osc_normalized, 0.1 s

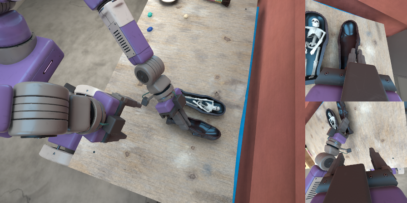R 549 -38 206, 26 32 -91, -19 -90 -38, 80. L 698 38 54, 64 -39 -66, -23 -92 33, 8. Camera 682 -138 622, -19 37 -91, 95 31 -7

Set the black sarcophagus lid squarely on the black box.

[0.004, 0.014, -0.003, 0.013, -0.008, -0.007, -0.70, 0.001, 0.004, 0.031, -0.008, 0.002, -0.001, 1.00]
